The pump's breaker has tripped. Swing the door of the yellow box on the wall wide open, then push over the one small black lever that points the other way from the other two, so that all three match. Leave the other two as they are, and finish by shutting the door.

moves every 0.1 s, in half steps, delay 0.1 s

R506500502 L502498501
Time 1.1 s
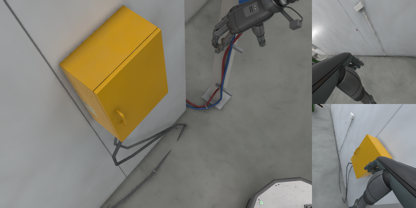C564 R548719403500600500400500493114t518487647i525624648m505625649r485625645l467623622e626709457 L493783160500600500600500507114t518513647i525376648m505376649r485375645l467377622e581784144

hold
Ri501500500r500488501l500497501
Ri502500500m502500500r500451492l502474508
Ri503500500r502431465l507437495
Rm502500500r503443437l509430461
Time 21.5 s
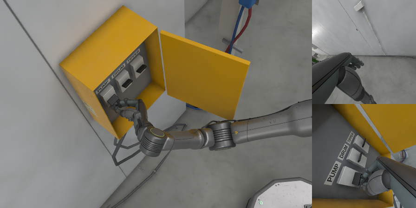C564 R440778385410528534543538582000t518549648i527561649m507560649r488549572l474548565e538808363 L492784160500600500600500507114t518513647i525376648m505376649r485375645l467377622e582784143

Rt503522491i498489495m499490494
Rt505534483i496483492m498484490r500501498l501500499
Rt505534482i495483492m498484490r500501497l500501497
R496488505501500503500i494485493r500501497
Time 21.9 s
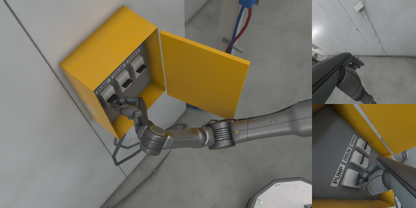C564 R441776385410528535543537582000t518552646i530557648m507558648r488549571l474548565e538806363 L493783160500600500600500507114t518513647i525376648m505376649r485375645l467377622e581784143

Ri493488494r500501497l500501497
R497482503t505530484
R510484501t505527486i495488494m499486492r500501497l500501498 L504498501
R530478491t503518491i495494497m499490495r500501497l500501498
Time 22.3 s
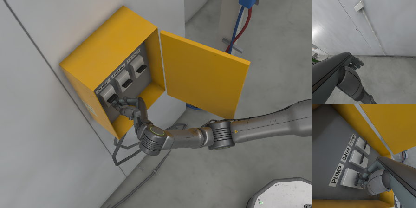C564 R440776386410528535543537582000t518555645i531555647m507558648r488550568l474550561e538806363 L493784160500600500600500507114t518513647i525376648m505376649r485375645l467377622e582784143

R555476481504498506500t502510495i497498499m499494497l500501498
R577480474510498508500t501502498i499500500m499498499r500501497l500501498
R577490472520498511500t501494501i500503501m501502501
R565498476533498515500m500502501r499500502l501499502
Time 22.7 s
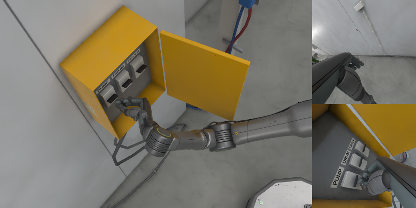C564 R448772382409524534541536584000t517554645i529558648m506559648r488551564l473551558e541812360 L493783160500600500600500507114t518513647i525376648m505376649r485375645l467377622e582784143

R550502483542498519500t501496501m500502501r500499505l501498504
R543502487548496521500r500499505l501497505
R543502487550496521500r500499504
R546500488550496519500t501505498i499497499m500497499r500499503l501499503
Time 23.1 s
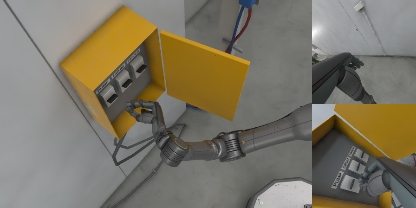C564 R456772379407508536537521591000t518549646i529561649m506561649r488550569l474549563e552825354 L493784160500600500600500507114t518513647i525376648m505376649r485375645l467377622e581784143

R549500487551498518500t503519492i497490496m500490495
R549498487551498518500t505531484i496484492m499484490r500500499l501500500
R549500487552498516500t503523488i497488494m500489493r500501497l500501497
R551502488552498516500t501513494i496494498m498494496
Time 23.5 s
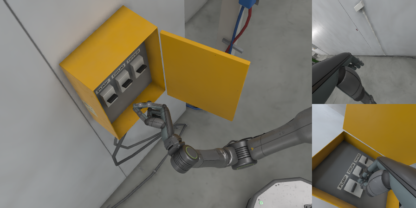C564 R464770377407487534534496594000t520556643i532558648m508558647r488550570l474548564e564837351 L493784160500600500600500507114t518513647i525376648m505376649r485375645l467377622e581784143

R553504488552496516500t500504498i497498500m498498499r500501497l500501497
R557504488552496516500t500493502i498502501m501504502r499501497l500501498
R561504489554494514500t500490503i499502501m501505503l500501498
R565504489554494516500r500500501l501500501
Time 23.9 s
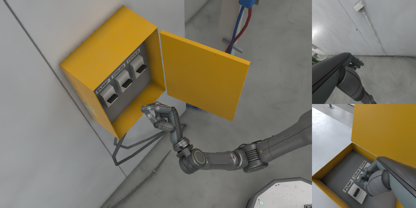C564 R471770375408473528534476591000t519556643i531560649m506557647r488551566l474550561e577845352 L493784160500600500600500507114t518513647i525376648m505376649r485375645l467377622e581784143

R572504487552494516500t499492502r500499503l501499503
R579502485551492518500r500499504
R587500479552490516500t500505499i498497499m500497499r500499503l501499503
R595496476552490516500t502520493i496490496m499490495
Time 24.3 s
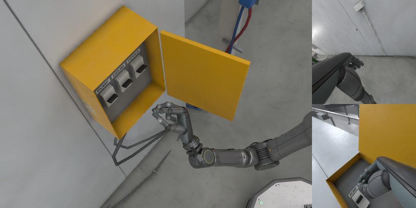C564 R484770371410458513534452580000t518549645i530560650m506560649r488550570l474549564e591853357 L493784160500600500600500507114t518513647i525376648m505376649r485375645l467377622e581784143

R603496472552488516500t499490502i499501500m501502500r500498508l501498507
R610494468550488515500t499490503
R616498464551486511500t499493503i500502501m502504502l500499505
R622500458552486509500t500498501r500500502
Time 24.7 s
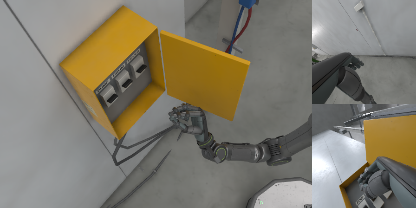C564 R501769365413450495534434567000t517543647i529562650m507562649r488548578l475547570e607858362 L493784160500600500600500507114t518513647i525376648m505376649r485375645l467377622e581784143

R630502454553488506500t500502500
R637504452552490501500t500502500i499499499
R643508458547494497500m501499499
R649510467542498493500t500502501
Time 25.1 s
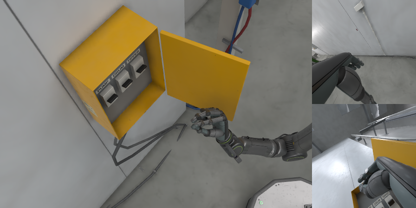C564 R519769358415452479533420550000t518545647i529561650m507562650r488548579l474546571e628861367 L493784160500600500600500507114t518513647i525376648m505376649r485375645l467377622e581784144

R650516488532500494500t500503501
R649524511523498495500t500503501
R639538537511492498500t501504499i499497499m500498499
R629548561503484499500t502518493i497491497m499491496r500500497l500500498
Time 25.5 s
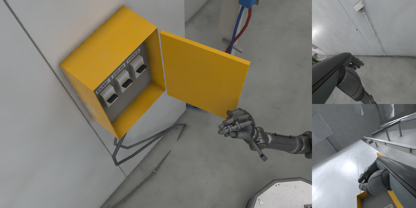C564 R542772356413460472529411536000t518548648i529561649m508561649r488548579l474546571e655859371 L493784160500600500600500507114t518513647i525376648m505376649r485375645l467377622e581784144

R615556584494478498500t504531485i495485493m498485492r500500496l501500497
R600556602487474495500t503524490i497488495m499489494l502501497
R584556618482474492500t502515494i499492496m499493496r500500496l501501497
R568554629478474490500t501506497i500497499m498498499l501501497
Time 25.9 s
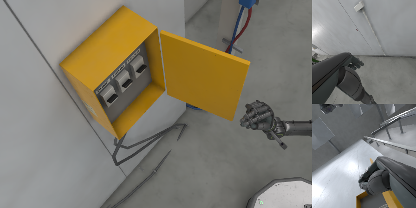C564 R560781368416461462523412541000t518551647i528559649m509559648r488548575l475547568e678846395 L493783160500600500600500507114t518513647i525376648m505376649r485375645l467377622e581784144

R544556636477476488500t500500499i500501500m498501500r500500497l500500497
R515558641475474485500t500500499r500501497l500500497
R478560630480472485500l500501498
R443560611484470486500r499502499
